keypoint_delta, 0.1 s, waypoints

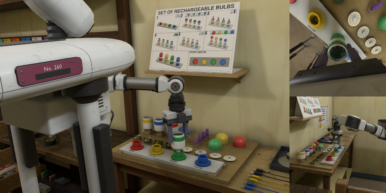R 108 457 1136, 0 100 0, 92 1 39, 57. Base. Camera 1378, -2 23 97, 100 6 0

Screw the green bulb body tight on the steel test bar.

R500501502503500551499500446 B500500500
